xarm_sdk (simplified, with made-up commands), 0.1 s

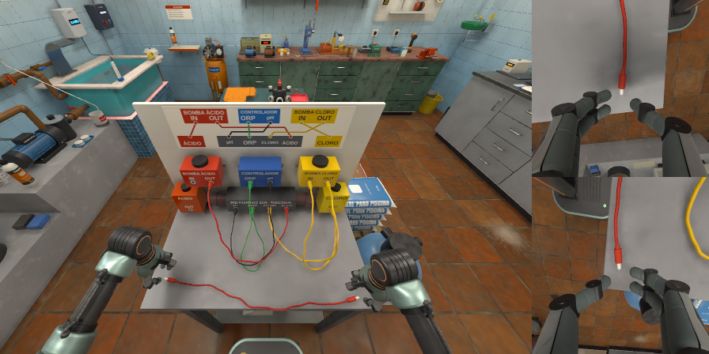R 293 -309 70, 1 -7 -100, 98 20 -1, 25, tips 0 -22 146, 12 21 147, -12 20 147. L 350 354 70, 0 6 -100, -98 19 1, 25, tips 0 22 146, 12 -21 147, -12 -21 147. Base. Head 0 46. Camera 132 0 762, 70 0 -72, 0 -100 0
right.set_servo_cartesian([292.7, -308.8, 70.5, -179.7, 4.2, 101.5])
right.set_gripper_position(171)
right.move_thumb(0.0, -21.8, 145.6)
right.move_index(11.5, 20.9, 146.9)
right.move_middle(-11.5, 20.3, 146.8)
left.set_servo_cartesian([350.4, 353.7, 70.2, 179.5, 3.6, -100.7])
left.set_gripper_position(172)
left.move_thumb(0.0, 22.0, 145.8)
left.move_index(11.5, -20.5, 146.9)
left.move_middle(-11.5, -20.6, 146.8)
base.move(0.0, 0.0, 0.0)
head.move(0.1, 45.8)

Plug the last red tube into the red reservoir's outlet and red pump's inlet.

right.set_servo_cartesian([289.2, -299.3, 60.7, -179.7, 4.2, 101.5])
right.set_gripper_position(173)
right.move_thumb(0.0, -21.7, 146.0)
right.move_index(11.5, 21.4, 146.5)
right.move_middle(-11.5, 21.0, 146.6)
left.set_servo_cartesian([347.4, 344.7, 59.9, 179.7, 3.6, -101.5])
left.set_gripper_position(169)
left.move_thumb(0.0, 21.9, 145.9)
left.move_index(11.5, -20.2, 146.9)
left.move_middle(-11.5, -20.7, 146.9)
base.move(0.0, -0.1, 0.0)
